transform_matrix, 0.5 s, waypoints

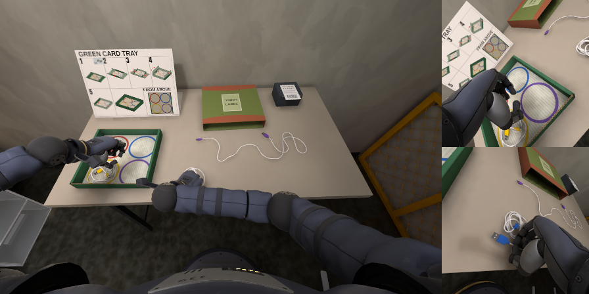R 397 122 800, 0 1 -100, 93 -36 -1, 0, tips 17 37 106, 19 51 107, 7 45 64, -10 42 58, -22 41 52. L 462 364 908, 0 0 -100, -95 31 0, 5, tips 17 -32 106, 18 -61 107, 7 -43 75, -10 -40 66, -21 -39 60. Base. Head 0 54. Camera 123 2 1460, 58 0 -81, 0 -100 0
right matrix: 0.361 0.933 -0.005 0.397 0.933 -0.361 0.007 0.122 0.005 -0.007 -1.000 0.800; gripper: 0.000; thumb: 0.017 0.037 0.106; index: 0.019 0.051 0.107; middle: 0.007 0.045 0.064; ring: -0.010 0.042 0.058; little: -0.022 0.041 0.052
left matrix: -0.314 -0.949 0.003 0.462 -0.949 0.314 -0.003 0.364 0.002 -0.004 -1.000 0.908; gripper: 0.005; thumb: 0.017 -0.032 0.106; index: 0.018 -0.061 0.107; middle: 0.007 -0.043 0.075; ring: -0.010 -0.040 0.066; little: -0.021 -0.039 0.060
base: 0.000 0.000 0.000
head: 0.000 0.948

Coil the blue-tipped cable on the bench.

right matrix: 0.428 0.904 0.001 0.398 0.904 -0.428 0.000 0.125 0.001 0.001 -1.000 0.799; thumb: 0.018 0.040 0.104; index: 0.019 0.049 0.106; middle: 0.007 0.044 0.065; little: -0.021 0.041 0.053
left matrix: -0.324 -0.946 0.001 0.462 -0.946 0.324 0.000 0.364 0.000 -0.001 -1.000 0.908; gripper: 0.006; index: 0.018 -0.062 0.107; middle: 0.006 -0.044 0.074
base: 0.000 0.000 0.001
